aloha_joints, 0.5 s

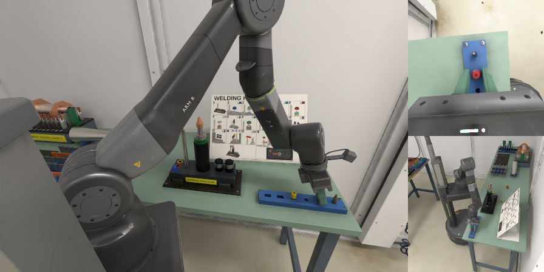R joints 76 56 91 -35 21 70, 102 -584 38, -14 -30 -94, -91 42 0, 25. Torso joints 495. Base. Camera -247 -154 504, 87 -16 -46, -22 -97 -6
[1.327, 0.978, 1.580, -0.608, 0.373, 1.225, 0.23, 0.495, 0.000, 0.000, 0.000]

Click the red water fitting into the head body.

[1.324, 0.946, 1.581, -0.567, 0.401, 1.183, 0.00, 0.495, 0.000, 0.000, 0.000]
